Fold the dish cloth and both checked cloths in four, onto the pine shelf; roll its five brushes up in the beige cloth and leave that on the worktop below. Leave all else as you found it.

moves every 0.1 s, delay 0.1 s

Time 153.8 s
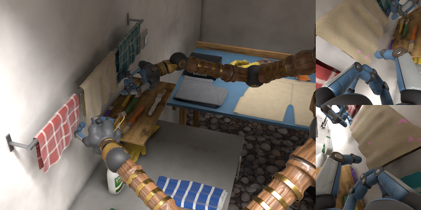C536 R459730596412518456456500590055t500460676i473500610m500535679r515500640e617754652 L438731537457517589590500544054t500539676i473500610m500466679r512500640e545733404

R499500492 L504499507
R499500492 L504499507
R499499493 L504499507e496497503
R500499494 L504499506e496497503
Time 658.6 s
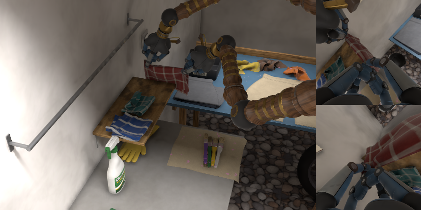C536 R487750680464592515466502406000t500496674i474500609m499516680r516500640e610645676 L532751664442569543546485587000t500504675i473500610m501486679r515500640e579720530

R492504484501502500500 L491504483
R493505486e484506490 L491506484500501501500
R494506486501501500500 L492507485
R493507487501501500500 L492507485500501500500
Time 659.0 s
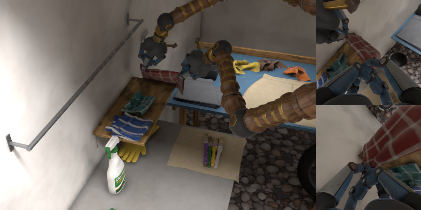C536 R483753674464592516465503407000t500496674i474500609m499515680r516500640e604646673 L528753657443569544548484586000t500504675i473500610m501486679r515500640e578724523

R493508486501501500500 L493508486500502500500
R494509487501502500500 L493510485
R495509487501502500500 L494509485501501500500
R496508488 L495509486
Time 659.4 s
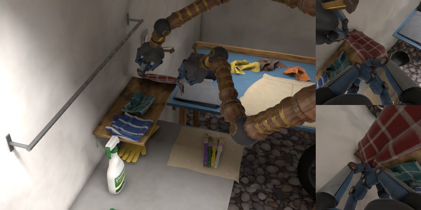C536 R479757669465592518463504407000t500496674i474500609m499515680r516500640e599648670 L524757652444569545550485585000t500504675i473500610m501486679r515500640e578729517

R497508488501501500500 L496509486500501501500
R498509488e488507490 L497508487
R498508488500501500500 L496508487500501500500
R497507488500501500500 L497509488500501500500
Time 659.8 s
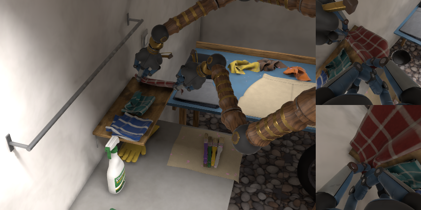C536 R478761665466592519461505408000t500496674i474500609m499515680r516500640e595651666 L522761646444568547551485584000t500504675i473500610m501486679r515500640e580733512

R498508489 L497508489
R499507491500501500500 L498508489
R499506492 L499507490500501500500e498502492
R499506492500501499500 L498506491
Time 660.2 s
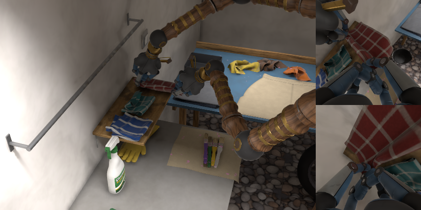C536 R476765661466592520460505408000t500496674i474500609m499515680r516500640e593653664 L520765642444568547552485584000t500504675i473500610m501486679r515500640e581736507

R499506492 L498507491
R499506492501501500500 L499506491
R499505494 L499505492500501501500
R500503494 L499504494
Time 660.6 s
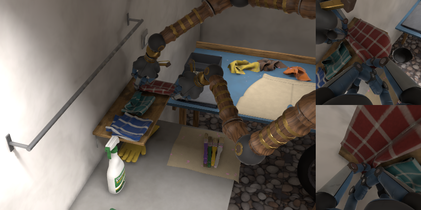C536 R475768658467592520458505409000t500496674i474500609m499515680r516500640e590656662 L519769638445568548553485584000t500504675i473500610m501486679r515500640e582737504

R501501496500500500500 L500502496
hold
hold
hold
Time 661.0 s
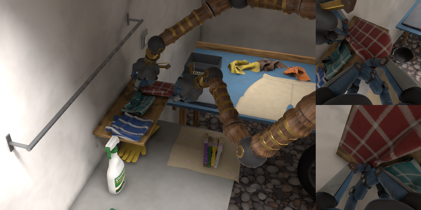C536 R475770657467592520458505409000t500496674i474500609m499515680r516500640e590657661 L518770637445568548554485583000t500504675i473500610m501486679r515500640e582738502

hold
hold
hold
hold
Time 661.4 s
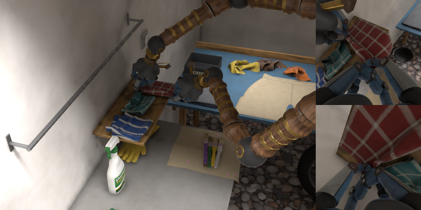C536 R475770657467592520458505409000t500496674i474500609m499515680r516500640e590657661 L518770637445568548554485583000t500504675i473500610m501486679r515500640e582738503

Lt500508502m499494501
Lt500511503
hold
Lt500511502m500494500
Lt500511502m500494500
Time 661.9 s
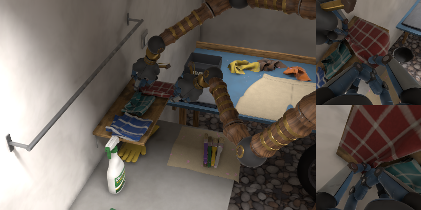C536 R475770657467592520458505409000t500496674i474500609m499515680r516500640e590657661 L518770637445568548554485583015t500515677i473500610m500481680r515500640e582738503

Lt500511502m500494500
Lt500511501m500494500
Lt500511501m500494500
Lt500511500m500495499
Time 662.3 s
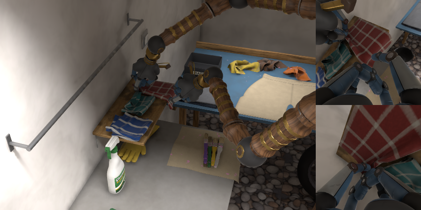C536 R475770657467592520458505409000t500496674i474500609m499515680r516500640e590657661 L518770637445568548554485583034t500528679i473500610m500474680r515500640e582738503

Lt500511500
Lt500511499
Lt500510499
Lt500505498
